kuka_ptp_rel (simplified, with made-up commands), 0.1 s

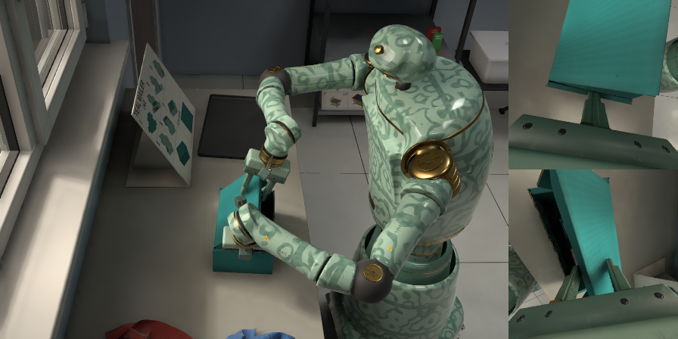R joints 104 -1 -83 91 112 -124 51, 518 69 873, 31 -5 -95, 94 -14 31, 47. L joints 80 51 -61 95 127 -102 -28, 554 221 810, -5 -43 -90, -99 14 -2, 0. Torso joints 173. Base. Camera 688 1274 1941, -11 -77 -63, -99 11 4

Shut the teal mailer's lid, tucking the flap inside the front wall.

R: PTP_REL {A1 -0.67, A2 -0.06, A3 -1.37, A4 1.68, A5 -2.10, A6 0.41, A7 1.60}
R: GRIP(45.4)
